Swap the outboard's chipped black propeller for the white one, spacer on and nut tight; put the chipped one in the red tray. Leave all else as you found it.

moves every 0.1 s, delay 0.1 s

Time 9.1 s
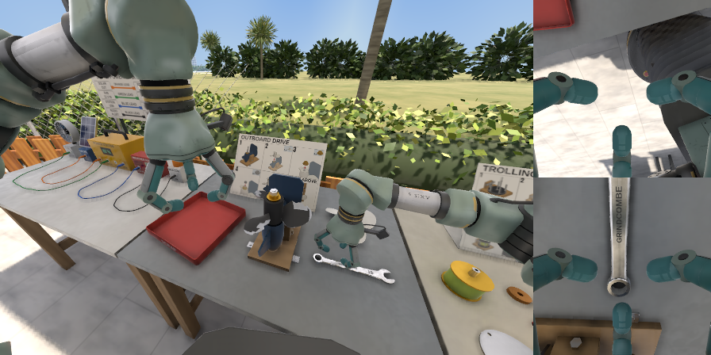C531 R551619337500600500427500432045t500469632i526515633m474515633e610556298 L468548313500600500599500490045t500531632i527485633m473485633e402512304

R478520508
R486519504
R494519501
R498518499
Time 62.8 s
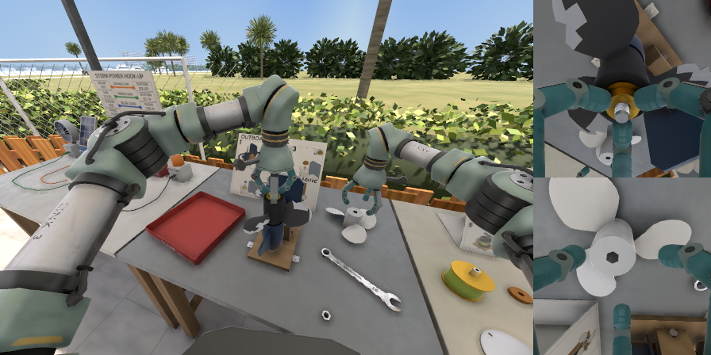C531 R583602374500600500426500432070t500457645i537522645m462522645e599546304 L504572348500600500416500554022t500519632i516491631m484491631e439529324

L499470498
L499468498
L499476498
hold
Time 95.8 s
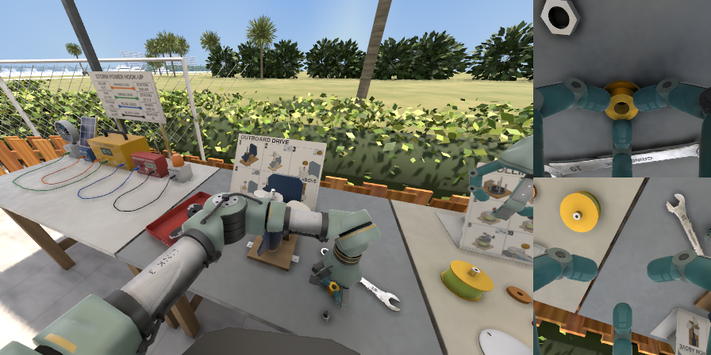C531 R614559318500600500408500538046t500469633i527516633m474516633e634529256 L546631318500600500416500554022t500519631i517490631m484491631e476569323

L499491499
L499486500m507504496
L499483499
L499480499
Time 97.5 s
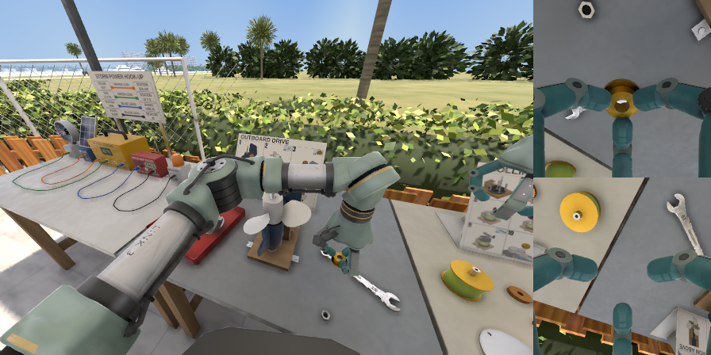C531 R614559318500600500408500539046t500469633i527516633m474516633e634528256 L544597319500600500416500554021t500519632i517491631m484491631e474545324

L485432508
L477436514
L466447522
L456458530
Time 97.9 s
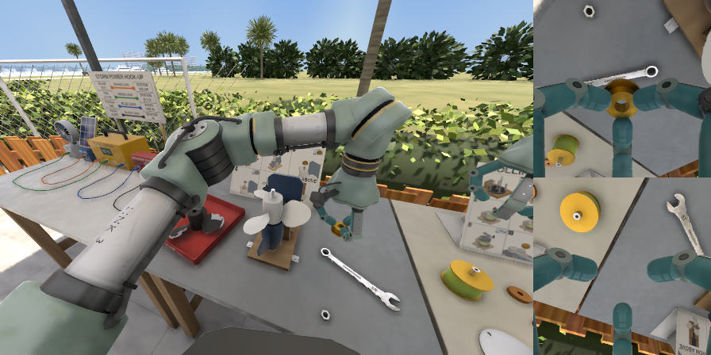C531 R614559318500600500408500539046t500469633i527516633m474516633e634528256 L539573323500600500416500554021t500519632i517491631m484491631e470528321

L448470535t500495496i493503495m506503496
L445477537
L445482537
L447485535
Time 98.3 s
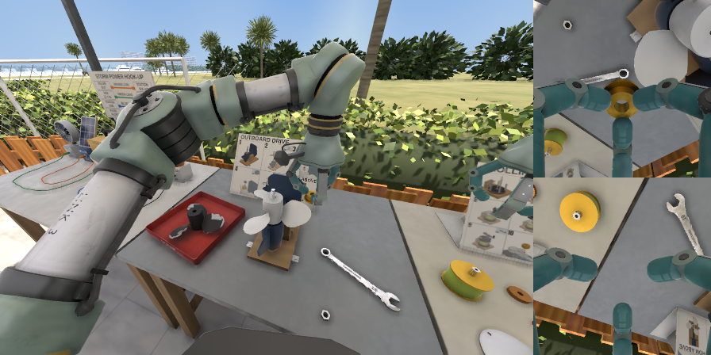C531 R614559318500600500408500538046t500469633i527516633m474516633e634528256 L523561334500600500416500554021t500519632i516490631m484491631e456519320

L454487531
L462490524
L477493514
L488497506
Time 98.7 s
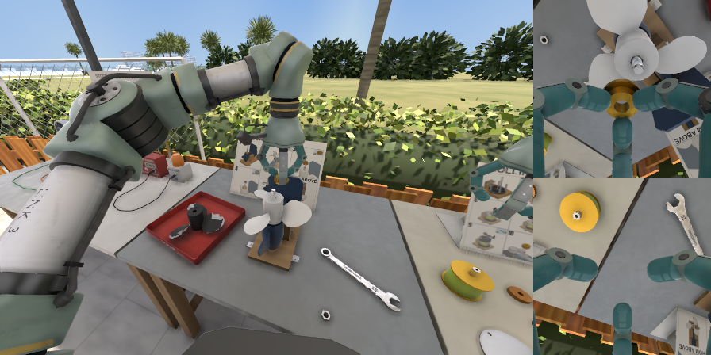C531 R615559318500600500408500538046t500469633i527516633m474516633e634529256 L507556346500600500416500554021t500519631i516490631m484491631e444515319

hold
hold
hold
L498509498
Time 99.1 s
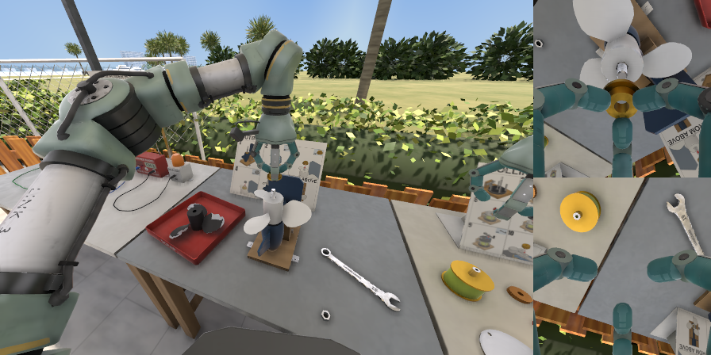C531 R615559318500600500408500538046t500469633i527516633m474516633e634529256 L504556348500600500416500554021t500519631i516490631m484491631e442515319

L498519498
L498525499e496521510
L498521500e498520509
L499515499
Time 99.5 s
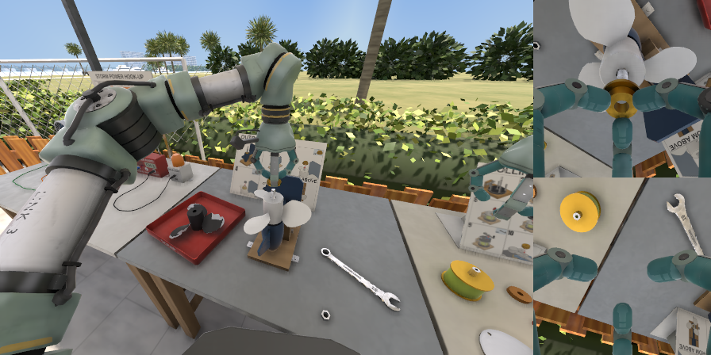C531 R615559318500600500408500538046t500469633i527516633m474516633e634529256 L504561348500600500416500554021t500519631i516490631m484491631e441519321

L499511498
L499510498
L499512498
L499514499
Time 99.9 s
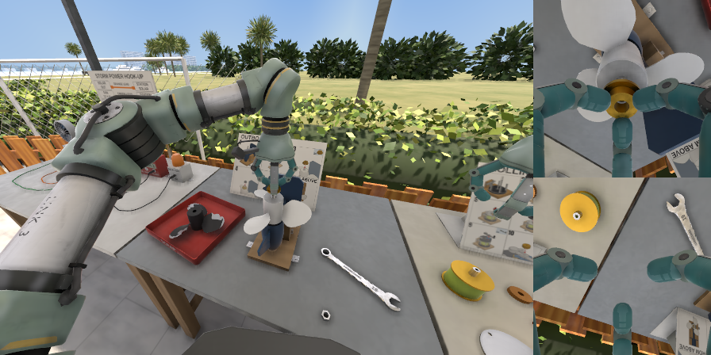C531 R615559318500600500408500538046t500469633i527516633m474516633e634528256 L504566348500600500416500554021t500519631i516490631m484491631e440523322

L499514499
L499509499
hold
hold
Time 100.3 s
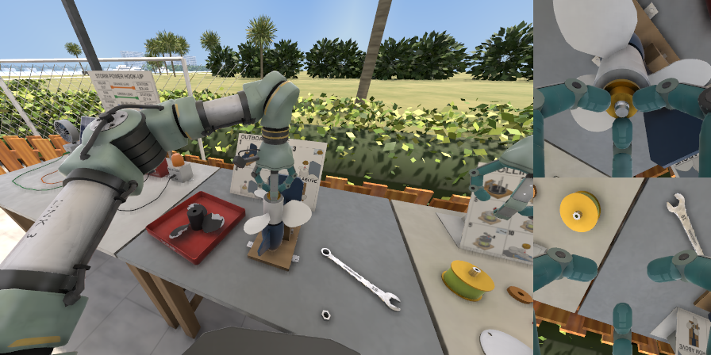C531 R615559318500600500408500538046t500469633i527516633m474516633e634528256 L504571348500600500416500554021t500519631i516490631m484491631e439527324

hold
Lt500497498i495503497m505502498
Lt500499499i498501499m502501499
Lt500501500i501500500m499500500
Lt500502500i502499500m498499500
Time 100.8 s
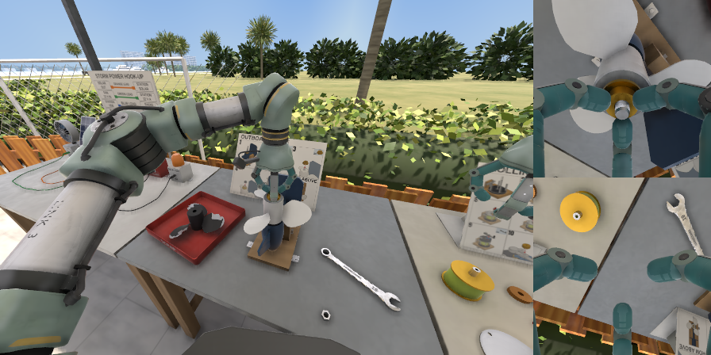C531 R615559318500600500408500538046t500469633i527516633m474516633e634528256 L504571348500600500416500554021t500519631i516490631m484491631e439527324

Lt500504500i503498500m496498500
Lt500509501i507496501m493495501
Lm493496501
Li505497501m495497501
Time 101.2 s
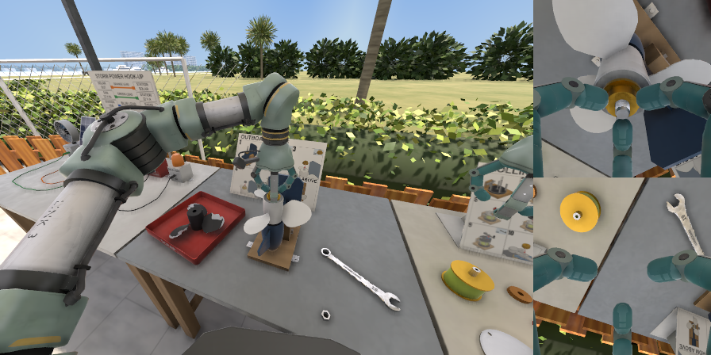C531 R615559318500600500408500539046t500469633i527516633m474516633e634528256 L504571348500600500416500554029t500523632i519489631m480489632e439527324

Li503498501
hold
Lm499499500
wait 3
L499484499
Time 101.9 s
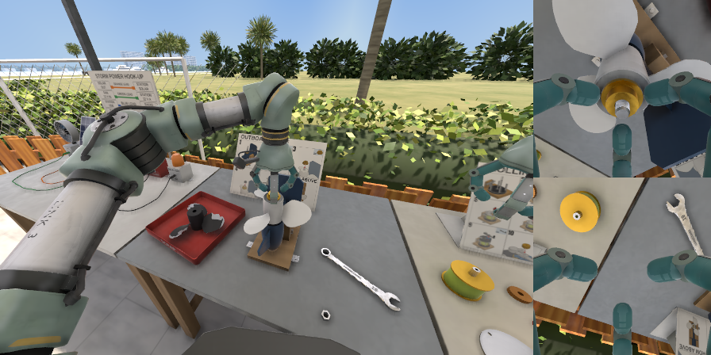C531 R615559318500600500408500538046t500469633i527516633m474516633e634528256 L504571348500600500416500554041t500529632i525485633m475485633e439527324

L500470497t500495500i496502500m504502500
L508462485500501500500t500498500i498502499m502501499
L518468470t500496499i495503498m505503498
L529481455500503500500t500501500i499501500m501501500
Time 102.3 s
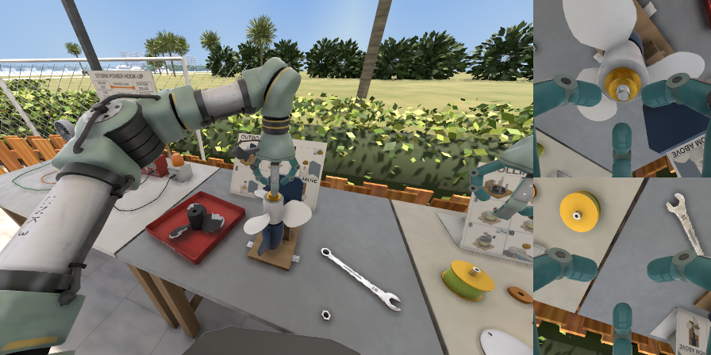C531 R615559318500600500408500538046t500469633i527516633m474516633e634528256 L505564347500600500416500554036t500526632i523487633m477486632e441521321

L534495448500503500500t500498499i496502499m504502499
L537506444500503500500t500499501i500500501m501500501
L537513444500503500500t500499499i498501499m502501499
L535522447t500500501i501500501m499500501
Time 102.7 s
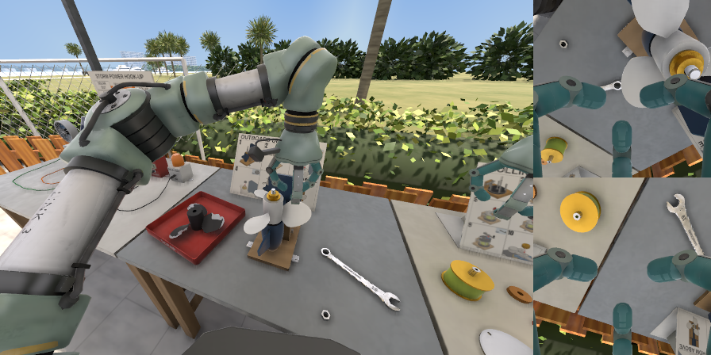C531 R615559318500600500408500538046t500469633i527516633m474516633e634528256 L516560330499600500418499557031t500524632i520489632m480488631e449519321

L531531451499503499500
L525544460t500500501e529540511
L519553469
L513561478500501500500
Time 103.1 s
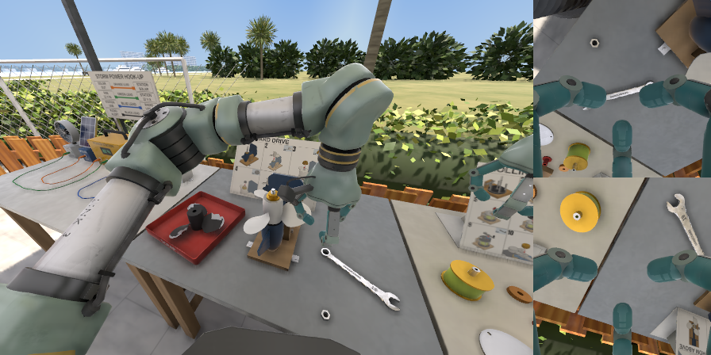C531 R615559318500600500408500539046t500469633i527516633m474516633e634528256 L528571313500600500420500559032t500524633i521489632m479488632e460527323

L509564483
L507566486500501500500
L507566487
L507563488
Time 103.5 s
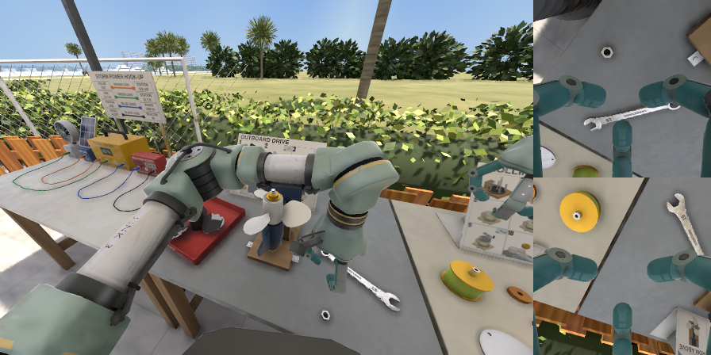C531 R614559318500600500408500538046t500469633i527516633m474516633e634529256 L532594306500600500420499560032t500524633i521489632m479488632e466544326

L506559488
L505550489500501499500
L503541491
L502524494
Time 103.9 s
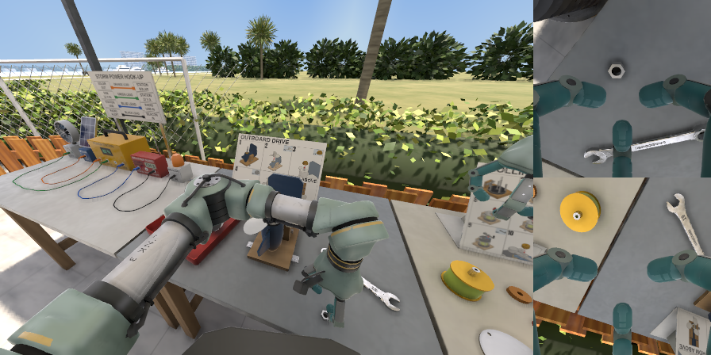C531 R614559318500600500408500538046t500469633i527516633m474516633e634529256 L535615302500600500420500560032t500524633i521489632m479488632e469560326

L500511497
hold
hold
hold
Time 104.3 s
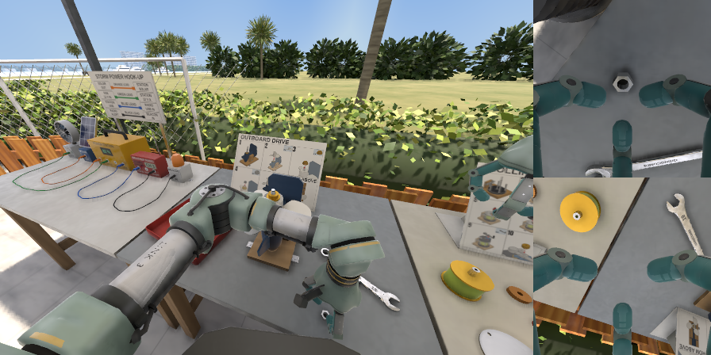C531 R614559318500600500408500538046t500469633i527516633m474516633e634529256 L536622301500600500421500561032t500524633i521489633m479488632e470565326

L499507500
L499515500
L499520500
L499519500
L499517500
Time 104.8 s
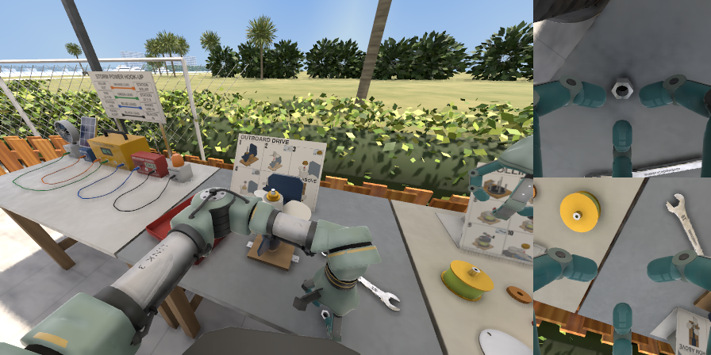C531 R614559318500600500408500538046t500469633i527516633m474516633e634529256 L536627301500600500421500561032t500524633i521489633m479488632e470568325

L499515499
L498510498
hold
L499500499
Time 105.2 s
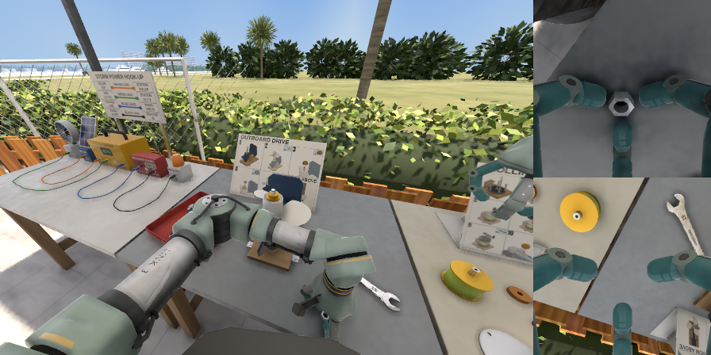C531 R614559318500600500408500538046t500469633i527516633m474516633e634529256 L536632301500600500421500561032t500524633i521489633m479488632e469572325

Lt500496500i496502500m503502500
Lt500489500i491505500m510505500
Lt500498499i497501499m503501499
Lt500499500i498501500m502501500
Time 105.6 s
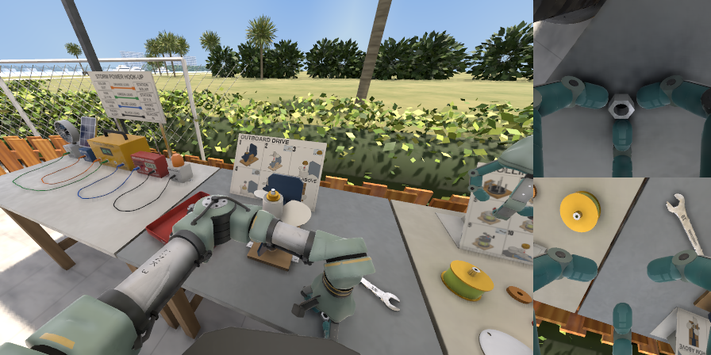C531 R614559318500600500408500538046t500469633i527516633m474516633e634529256 L536633301500600500421500561025t500520633i518490633m482490633e469572325

Lt500497500i496502500m504502500
Lt500497501i496502501m503502501
Lt500496500i496502500m504503500
Lt500499499i498501498m502501498
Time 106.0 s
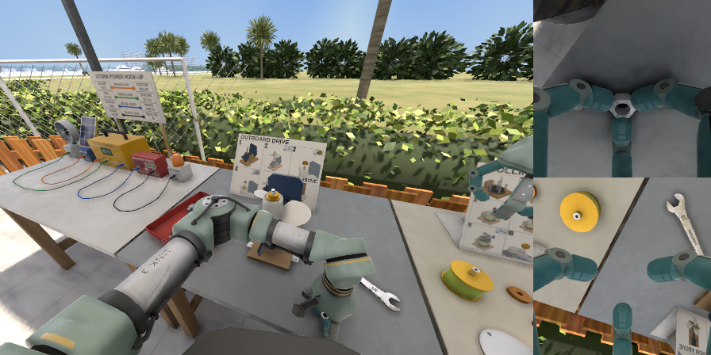C531 R614559318500600500408500538046t500469633i527516633m474516633e634529256 L536633301500600500421500561016t500517633i514492633m486492633e469572325

Lt500497497i495503496m505503496
Lt500494496i492505494m508505494
Lt500494496i491505494m509505494
hold
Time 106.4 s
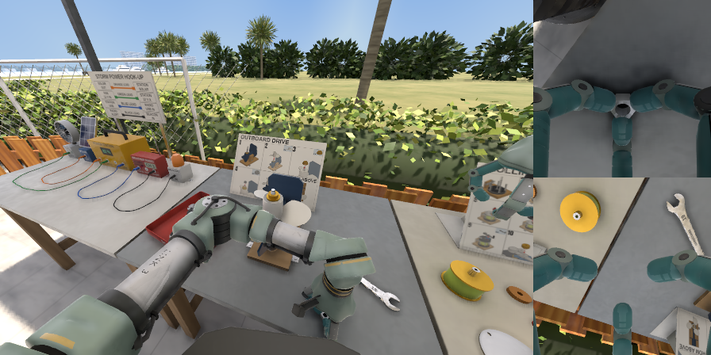C531 R614559318500600500408500538046t500469633i527516633m474516633e634529256 L536633301500600500421500561015t500516632i513493632m487492632e469572325

hold
L499495499
L499490499
L499485499
